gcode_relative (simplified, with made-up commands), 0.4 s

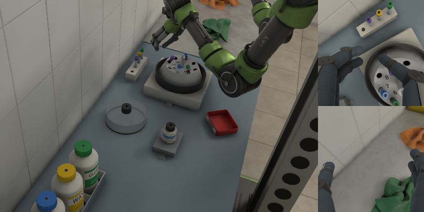R 453 -606 257, 60 -59 -54, -72 -69 -4, 126, tips 0 -75 146, 12 74 147, -12 74 147. L 495 -83 189, 41 -1 -91, -55 -80 -24, 26, tips 0 22 145, 12 -21 146, -12 -21 146. Base. Camera 173 1145 973, 18 -74 -65, -94 -32 11

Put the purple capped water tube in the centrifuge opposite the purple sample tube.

T2 G91 G1 X55.8 Y-9.5 Z-41.7 A-5.4 B0.2 C-2.2 S25.3
